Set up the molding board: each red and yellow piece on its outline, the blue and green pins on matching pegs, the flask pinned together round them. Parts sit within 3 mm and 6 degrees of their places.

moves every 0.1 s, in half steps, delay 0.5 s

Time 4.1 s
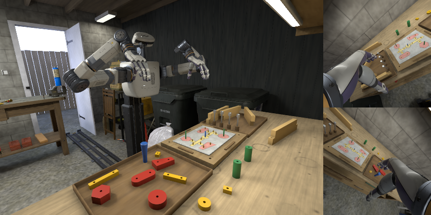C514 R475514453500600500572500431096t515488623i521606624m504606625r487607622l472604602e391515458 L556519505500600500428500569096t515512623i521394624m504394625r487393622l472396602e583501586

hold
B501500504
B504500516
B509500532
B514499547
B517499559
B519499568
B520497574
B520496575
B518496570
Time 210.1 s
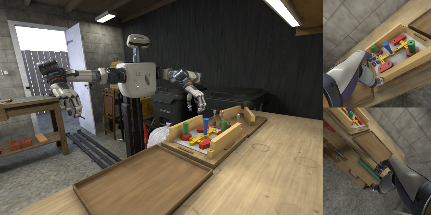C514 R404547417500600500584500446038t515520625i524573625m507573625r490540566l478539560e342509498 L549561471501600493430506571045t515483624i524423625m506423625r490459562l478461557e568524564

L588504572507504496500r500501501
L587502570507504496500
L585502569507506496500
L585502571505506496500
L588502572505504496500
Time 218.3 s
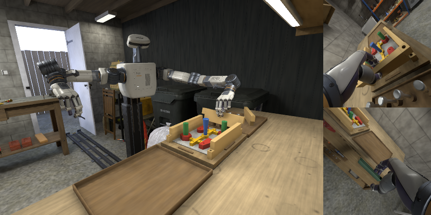C514 R404547417500600500584500446038t515520625i524573625m507573625r490540566l478539560e342509498 L584569467494597477569521569014t515467624i524438625m505438625r490458556l478458551e565528562

L498508499
L498510499
L498508499
L498510499
L500508500
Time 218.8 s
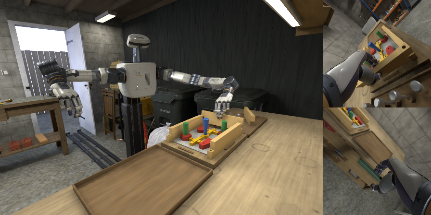C514 R404547417500600500584501446038t515520625i524573625m507573625r490540566l478539560e342509498 L583572467496597474569521569014t515467624i523438625m506438625r490457556l478458551e567530565

L501508502
L503504503501500498500
L501502504505500494500
L498500499509500489500
L494502493514500485500
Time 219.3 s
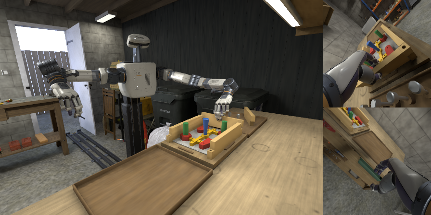C514 R404547417500600500584501446038t515520625i524573625m507573625r490540566l478539560e342509498 L583575467496597474569521569014t515467624i523438625m506438625r490457556l478458551e566531565

L491502490514500485500
L491502492515500487500
L494504493511500488500
L496502495508500491500
L497500497505500494500
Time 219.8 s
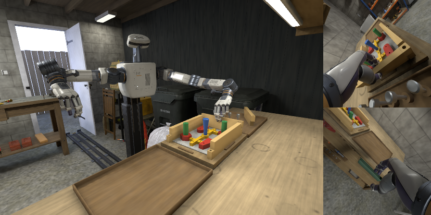C514 R404547417500600500584500446038t515520625i524573625m507573625r490540566l478539560e342509498 L582576467501598478570515569014t515468624i523438625m506438624r490457556l478458551e565530563

hold
L500500500
hold
L501502502t501479493i499512496m500511496
L500500500t500491498i499505499m500505499
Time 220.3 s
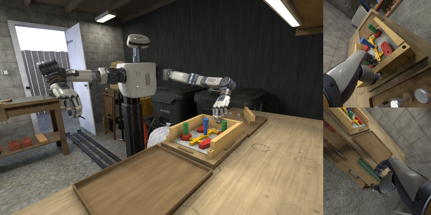C514 R404547417500600500584501446038t515520625i524573625m507573625r490540566l478539560e342509498 L581577465509599488571502570014t515468624i523438625m506438624r490457556l478458551e562528559

Lt500501500i500499500m500499500
Lt500502500i500497500m500497500
L500498500t500504500i500495500m500495500
L500490500t500509500i500491500m500491500r500502503l501502502
L500478500t500507500i500493500r500503504l500501503
L500454500i500497500m500497500r500502506l501502505
